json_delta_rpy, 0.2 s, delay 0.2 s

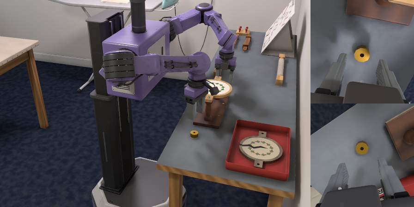R 366 -184 888, 0 0 -100, 29 96 0, 52. L 386 233 838, 0 0 -100, -100 -6 0, 52. Base. Camera 682 -1299 1598, -35 79 -50, 92 39 -2

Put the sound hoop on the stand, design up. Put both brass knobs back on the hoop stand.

{"right": {"position": {"x": -0.3, "y": 0.2, "z": -10.6}, "rotation": {"roll": 0.4, "pitch": -0.2, "yaw": 8.5}}}
